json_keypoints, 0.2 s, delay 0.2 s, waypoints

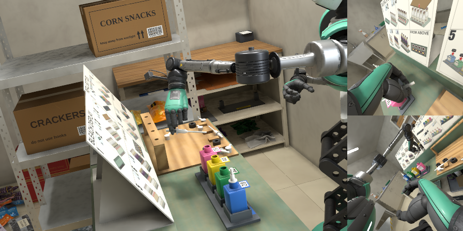R 197 -6 183, -59 80 -1, 81 59 -1, 51, tips 15 14 124, 24 80 126, 6 80 125, -10 40 66, -21 39 60. L 598 316 186, 9 2 -100, 21 -98 0, 2, tips 17 -33 124, 18 -55 125, 7 -45 63, -10 -43 56, -22 -42 51. Base. Camera 68 1492 707, 38 -86 -34, -92 -34 -17
{"right": {"points": [268.7, -102.3, 184.8, 168.9, -26.8, 183.5, 226.1, 15.4, 183.0], "thumb": [15.1, 13.8, 124.5], "index": [23.7, 79.8, 125.6], "middle": [6.4, 80.0, 125.4], "ring": [-9.7, 39.9, 66.1], "little": [-21.5, 38.9, 59.6]}, "left": {"points": [587.1, 313.9, 305.2, 600.3, 305.5, 185.7, 595.7, 327.0, 185.7], "thumb": [16.6, -33.2, 123.9], "index": [17.9, -55.4, 125.4], "middle": [6.6, -44.7, 63.0], "ring": [-10.5, -42.8, 55.5], "little": [-22.2, -41.9, 50.6]}, "base": [0.0, 0.0, 0.000]}

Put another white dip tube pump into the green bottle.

{"right": {"points": [268.5, -102.9, 186.4, 169.1, -27.0, 184.1, 226.3, 14.9, 183.7], "thumb": [15.3, 13.8, 124.6], "index": [23.7, 80.0, 125.6], "middle": [6.0, 79.7, 125.3], "ring": [-9.7, 40.0, 66.1], "little": [-21.4, 39.2, 59.8]}, "left": {"points": [593.9, 267.2, 315.1, 604.7, 255.9, 195.7, 607.0, 275.8, 195.8], "thumb": [19.3, -49.2, 118.7], "index": [18.5, -40.5, 118.8], "middle": [6.6, -44.8, 62.9], "ring": [-10.7, -43.1, 55.2], "little": [-21.8, -41.9, 50.6]}, "base": [-0.1, 0.3, 0.000]}
